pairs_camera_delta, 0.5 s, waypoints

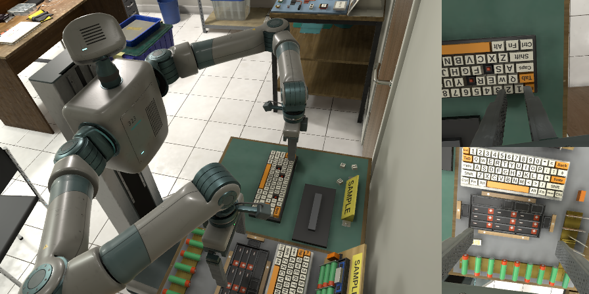R 26 254 817, 13 70 70, -34 70 -63, 128. L 251 22 1219, 12 70 70, 26 -70 66, 27. Base. Camera 972, -13 -70 -70

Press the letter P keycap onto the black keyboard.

R: position x=+1 y=+1 z=+1 rotation rx=+0.0 ry=-0.1 rz=+0.0 grip=+1 | L: position x=+137 y=+8 z=-26 rotation rx=-7.1 ry=-31.5 rz=-28.0 | base forward=+0 left=+0 turn_left=+0.0
